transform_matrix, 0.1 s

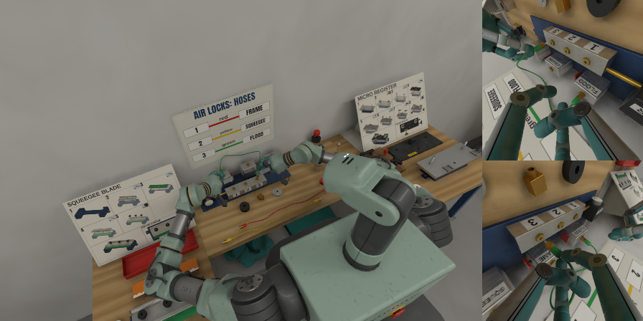R 613 -34 108, 44 70 -56, 29 47 83, 12, tips 0 28 103, 7 2 143, -7 2 143. L 615 123 140, 52 -67 -54, -33 43 -84, 29, tips 0 -29 102, 17 -9 146, -17 -9 146. Base. Camera -98 246 986, 67 -19 -72, -39 -92 -11
right matrix: -0.847 0.294 0.443 0.613 0.532 0.473 0.703 -0.034 -0.003 0.831 -0.557 0.108; gripper: 0.012; thumb: 0.000 0.028 0.103; index: 0.007 0.002 0.143; middle: -0.007 0.002 0.143
left matrix: -0.791 -0.326 0.518 0.615 -0.611 0.428 -0.665 0.123 -0.005 -0.843 -0.538 0.140; gripper: 0.029; thumb: 0.000 -0.029 0.102; index: 0.017 -0.009 0.146; middle: -0.017 -0.009 0.146
base: 0.000 0.000 0.000

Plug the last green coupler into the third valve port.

right matrix: -0.847 0.301 0.438 0.610 0.532 0.486 0.694 -0.036 -0.004 0.820 -0.572 0.106; gripper: 0.000; thumb: 0.000 0.028 0.101; index: 0.002 0.001 0.140; middle: -0.002 0.001 0.140
left matrix: -0.827 -0.306 0.471 0.588 -0.562 0.451 -0.694 0.109 0.000 -0.839 -0.545 0.131
